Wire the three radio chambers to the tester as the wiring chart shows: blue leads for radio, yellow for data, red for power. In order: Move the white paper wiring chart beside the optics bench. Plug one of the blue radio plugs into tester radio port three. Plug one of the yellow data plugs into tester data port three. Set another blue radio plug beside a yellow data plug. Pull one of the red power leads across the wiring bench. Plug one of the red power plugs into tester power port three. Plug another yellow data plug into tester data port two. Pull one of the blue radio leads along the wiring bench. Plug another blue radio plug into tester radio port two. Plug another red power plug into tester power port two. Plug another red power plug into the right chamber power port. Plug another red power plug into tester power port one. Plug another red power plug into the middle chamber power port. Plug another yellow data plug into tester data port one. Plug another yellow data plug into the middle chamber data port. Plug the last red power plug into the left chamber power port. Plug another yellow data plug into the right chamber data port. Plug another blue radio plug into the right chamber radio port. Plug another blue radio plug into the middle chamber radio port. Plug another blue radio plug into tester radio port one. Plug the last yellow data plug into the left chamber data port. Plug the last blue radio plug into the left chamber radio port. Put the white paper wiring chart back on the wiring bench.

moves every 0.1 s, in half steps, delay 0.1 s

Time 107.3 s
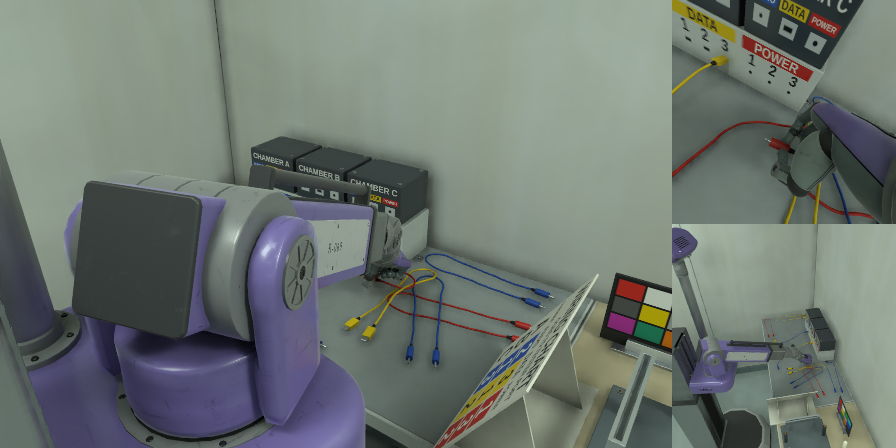C527 R515659496474596514558504581000t518536604i519559604m507533573r492529566l483531558e506601443

hold
hold
hold
R499490497502508501500
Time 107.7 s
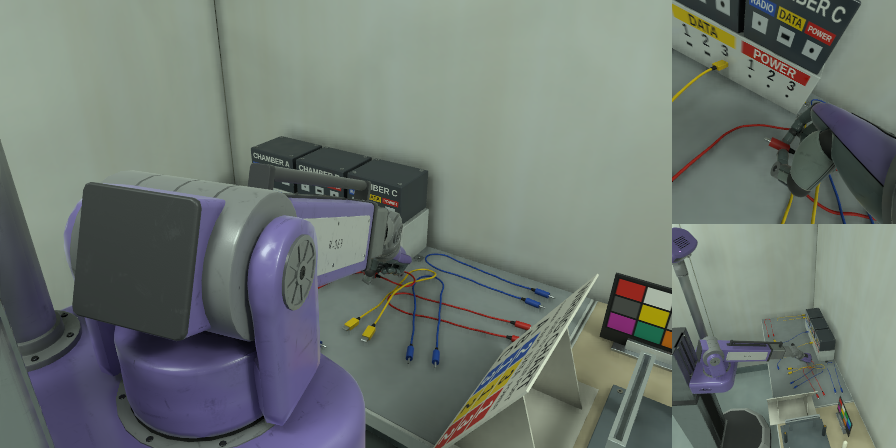C527 R515659496474596514558504581000t518536604i519559604m507533573r492529566l483531559e506600443

R498482499503518502500
R499474502503532502500
R500470504503542502500
R497470508505550503500t500502498
